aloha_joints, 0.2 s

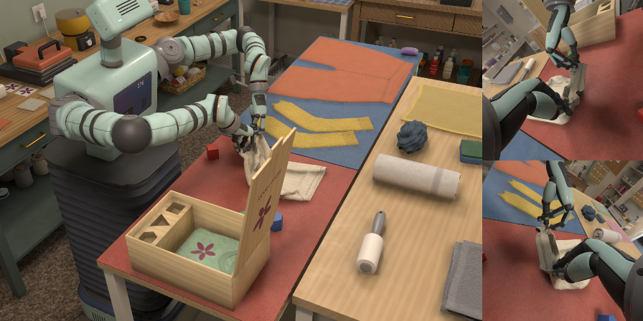R joints 107 44 -87 106 101 -54 60, 453 51 122, -19 5 -98, 67 74 -9, 0, tips 12 32 105, 19 42 105, 5 48 104. L joints 63 76 -45 123 110 -72 42, 438 166 121, -19 -10 -98, -73 68 7, 0, tips 9 -45 100, 16 -29 99, 3 -54 106. Torso joints 218. Base. Camera 1076 -1083 1004, -39 71 -58, 89 46 -3
[1.103, 1.325, -0.781, 2.148, 1.924, -1.265, 0.740, 0.00, 0.009, -0.045, 0.100, 0.016, -0.029, 0.099, 0.003, -0.054, 0.106, 1.862, 0.767, -1.520, 1.854, 1.756, -0.950, 1.053, 0.00, 0.012, 0.032, 0.105, 0.019, 0.042, 0.105, 0.005, 0.048, 0.104, 0.218, 0.000, 0.000, 0.000]

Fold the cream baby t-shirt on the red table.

[1.164, 1.286, -0.810, 2.047, 2.010, -1.334, 0.735, 0.00, 0.017, -0.068, 0.085, 0.013, -0.017, 0.091, 0.003, -0.040, 0.100, 1.854, 0.735, -1.493, 1.722, 1.925, -0.999, 0.905, 0.00, 0.017, 0.068, 0.083, 0.014, 0.017, 0.090, 0.004, 0.038, 0.100, 0.218, 0.000, 0.000, 0.000]
